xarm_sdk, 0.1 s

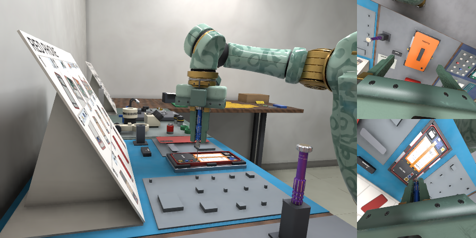R 525 -237 78, 1 0 -100, -78 62 -1, 13. L 535 224 234, 0 0 -100, 0 100 0, 110. Base. Camera 807 268 221, -40 -90 -18, -91 40 5
right.set_servo_cartesian([525.4, -237.4, 77.6, -179.7, 0.1, -128.7])
right.set_gripper_position(104)
left.set_servo_cartesian([534.9, 224.4, 234.1, 180.0, -0.1, -179.9])
left.set_gripper_position(850)
base.move(0.0, 0.0, 0.0)

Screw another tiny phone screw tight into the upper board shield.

right.set_servo_cartesian([525.2, -236.9, 74.5, -180.0, 0.0, -128.2])
right.set_gripper_position(4)
left.set_servo_cartesian([535.2, 224.3, 234.0, 180.0, -0.1, -179.9])
